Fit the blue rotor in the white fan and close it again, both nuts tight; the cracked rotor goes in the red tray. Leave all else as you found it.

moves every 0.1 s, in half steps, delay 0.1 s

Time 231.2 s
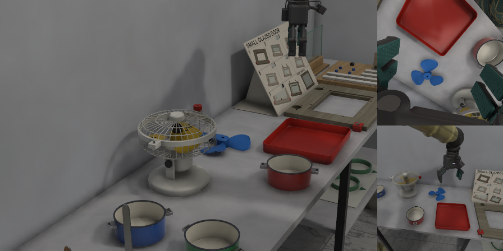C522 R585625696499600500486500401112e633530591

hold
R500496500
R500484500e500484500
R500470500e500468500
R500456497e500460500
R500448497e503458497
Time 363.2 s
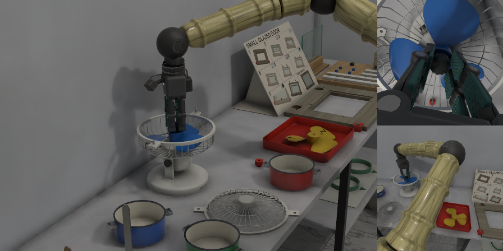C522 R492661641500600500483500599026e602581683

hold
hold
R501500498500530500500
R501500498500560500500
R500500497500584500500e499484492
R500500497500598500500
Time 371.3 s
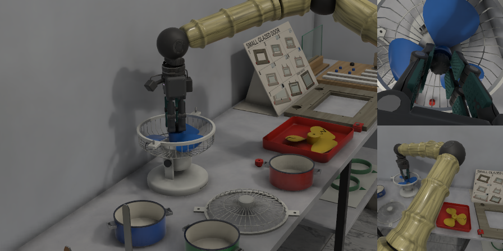C522 R492661642500600500483500598027e602581684

hold
hold
R501500498500530500500
R501500498500562500500e498488493
R500500497500584500500e498468480
R500500497500596500500e497448468
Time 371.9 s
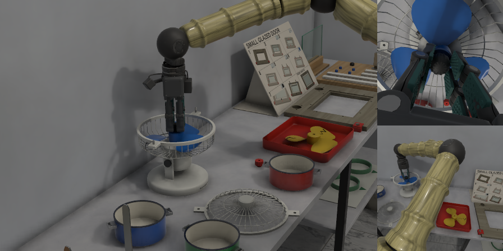C522 R492661642500600500513500599026e602580683

R500500497500604500500
R500500497500606500500
R500502497500604500500e497468478
R500502497502606501500
R500502497502608501500e497468475
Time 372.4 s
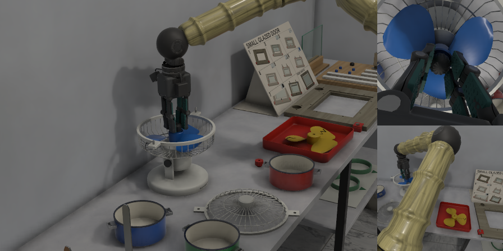C522 R492661642501600500590499544026e601568675

R498502496502608501500
R498502496502608501500
R498502496502610501500e494464462
R498502496502610501500
R497502498502610501500
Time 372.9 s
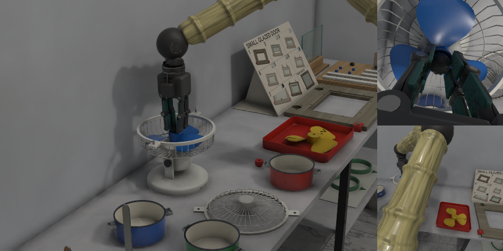C522 R493661642501600500583499444026e600558667

R497502498502610501500e490462451
R497502498502610501500
R497502498503608502500e488464443
R497502498504610501500
R497504498503610500500
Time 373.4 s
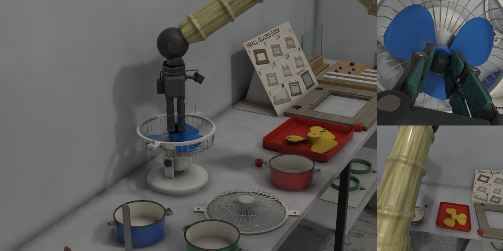C522 R493661641500600499493499400026e598548654

R497504500503610500500e483468431
R497504500504612498500
R497504500504610498500e479476426
R497504500504610498500
R499504502504608498500
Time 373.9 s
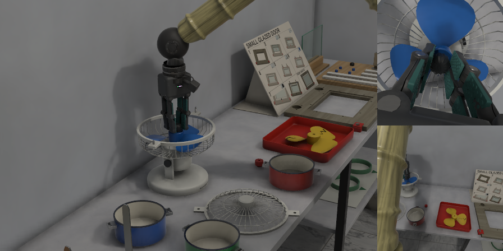C522 R492661641500600499406500466026e593539633

R500504500504610498500e478488420
R500504500503610500500
R500504500503612500500
R500504500503610500500
R500504500501602498500e481506440
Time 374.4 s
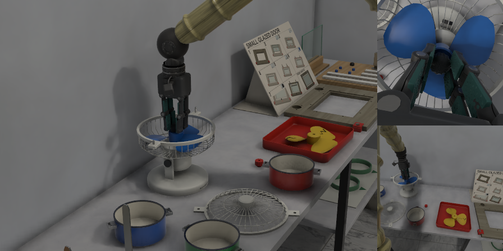C522 R492661641500600500417500557026e589537616

R500504500501588498500e483508454
R498504499501574498500
R498504499501562498500
R498504499503554500500e487510462
R498504499503548500500
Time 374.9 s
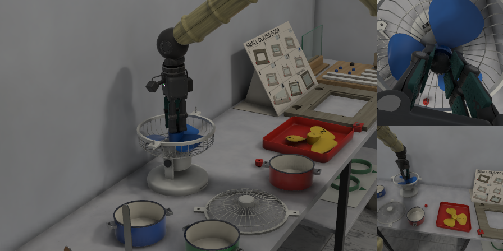C522 R492661641500600500476500597026e585538602

R498504499501536498500
hold
hold
R498504499500516500500
R498504499500530500500
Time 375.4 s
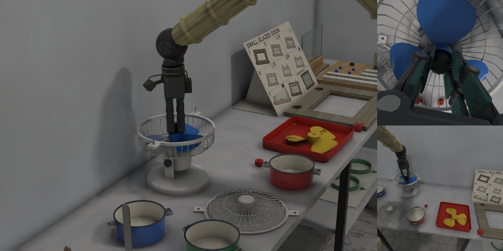C522 R492661641501600500496500600025e583540597

R498504499502534501500
R498504499502534501500
R498504499500524500500
hold
hold
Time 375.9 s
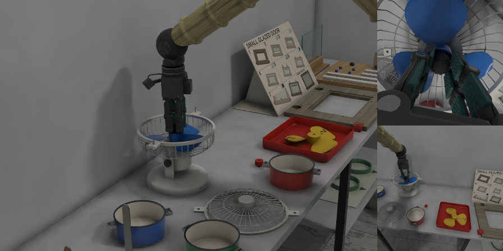C522 R492661641501600500520500598026e582541592

R498504499500518500500
R498504499500534500500
R498504499502540501500
R500504497500530500500
R502504501500518500500
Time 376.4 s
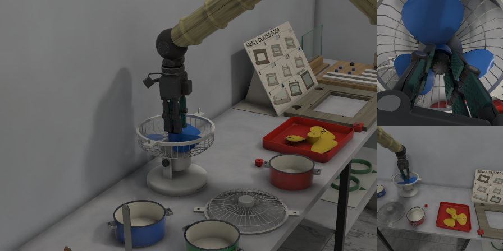C522 R492661641500600500538500592026e581542589

hold
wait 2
R502500501
R502498501500504500512
hold
hold
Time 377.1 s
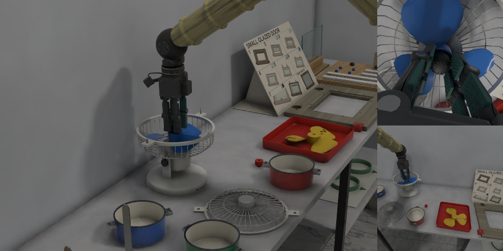C522 R492661641500600500542500591028e581542588

R500500497
R498500496500498500500
R500498497500482500500
R501498498500460500500
R500496500500428500500
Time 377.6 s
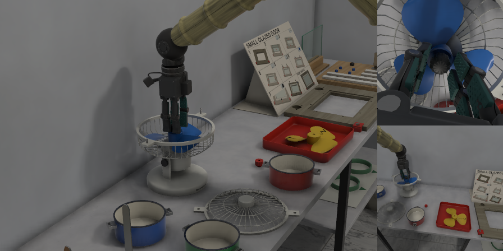C522 R492661641500600500538500593038e581542588

R500494500498404499500
R500492500498396499500e523480571
R500492500498398499500e525482572
R500484500500426500500
R501476498500458500500
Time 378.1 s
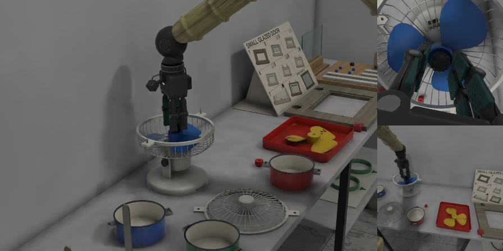C522 R492659641501600501455500589038e586537604

R510460487500466500500
R522448482502458501516
R536456473507432501500
R545476464513406500500e556456513
R547492458514392498500e554460524
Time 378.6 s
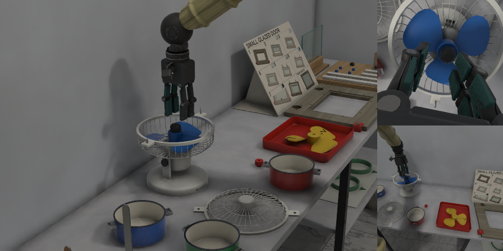C522 R498649637499600505413496550055e599527608

R546500457515390494500e547468524
R546504460515390491500
R545508459517390488500
R545512461517390485500
R545514462518392483500e526488525
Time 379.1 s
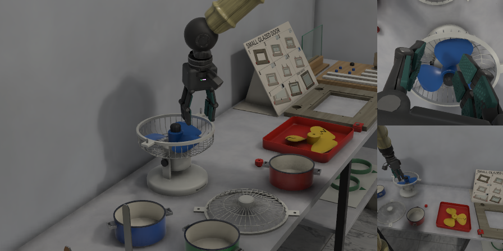C522 R509649626494599516410502457054e608520612

R545518462519392482500e522492524
R545520462520394478500e515496519
R542522462522394474500e509500517
R541524463524392473500e503500515
R543528465523394470500e499502512
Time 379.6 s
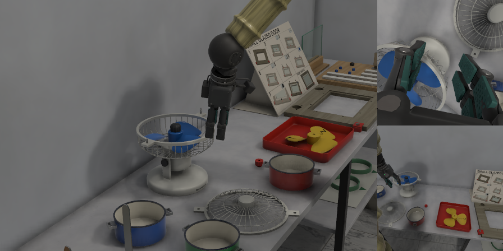C522 R521655616490596527492527404054e614518618

R541530466525398468500e494506508
R539534467526398467500e488510506
R537536468525398464500e482512501
R536540470528398461500e474516495
R532544472529402459500e467520490
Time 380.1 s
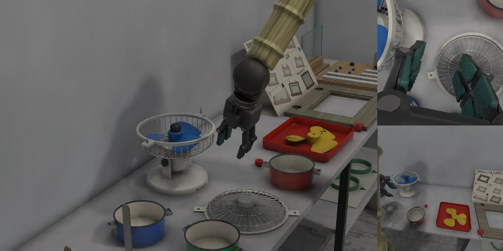C522 R532663606486591538582533453054e611520619

R528552474527406458500e457526484
R524558478525416461500e453528476
R515550487518446473500e459526478
R508536493509476489500
R504520498
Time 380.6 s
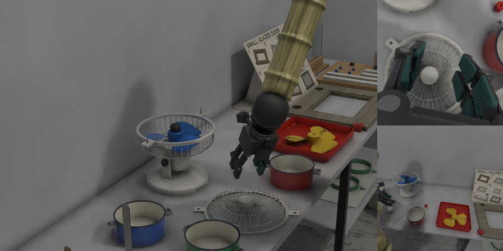C522 R539677600482586548595501533054e600527614

R502506501498500499500
hold
R500498500500500500500
R500500500
R500510497
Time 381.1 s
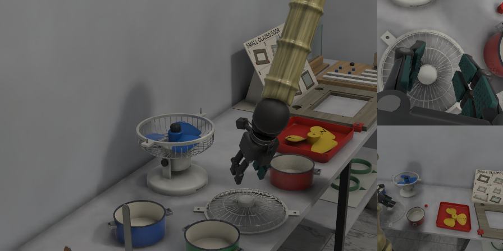C522 R540680600482586547593500536054e599528613

R498524496
R495540496
R495550496
R497544498e466528489
R501536498e474524495
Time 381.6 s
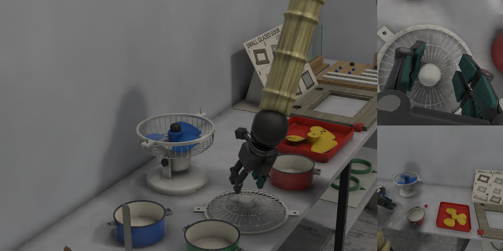C522 R539689600482586548593499536054e590534609

R503524500
R503518500
hold
hold
R501498498500500500476
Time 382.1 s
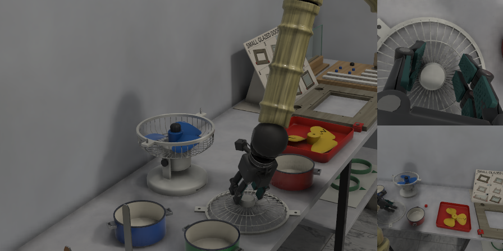C522 R539694600482586548593500535054e588537608

hold
hold
hold
R500498500
R500490500
